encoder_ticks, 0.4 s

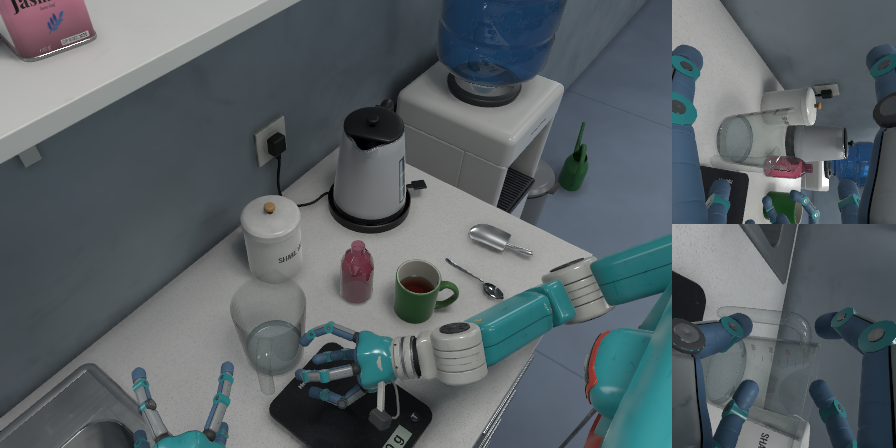R joints 38 -2 -57 93 -18 -56 94, 473 155 134, 79 52 -32, 58 -46 68, 60, tips 0 -37 123, 36 0 123, 0 36 123, -36 0 123. L joints 13 62 -12 109 83 -28 -167, 537 326 208, 78 -56 -29, 51 28 82, 126, tips 0 73 123, 72 0 123, 0 -72 123, -73 0 123. Torso joints 566. Camera 192 456 877, 42 -54 -73, -78 -62 0
2476,2022,1397,3102,1843,1408,3121,60,0,-37,123,36,0,123,0,36,123,-36,0,123,2196,2749,1912,3291,2988,1724,147,126,0,73,123,72,0,123,0,-72,123,-73,0,123,566

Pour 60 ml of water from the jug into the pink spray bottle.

2459,2018,1390,3066,1820,1446,3137,60,0,-37,123,36,0,123,0,36,123,-36,0,123,2196,2748,1912,3292,2984,1723,150,126,0,73,123,72,0,123,0,-73,123,-72,0,123,566
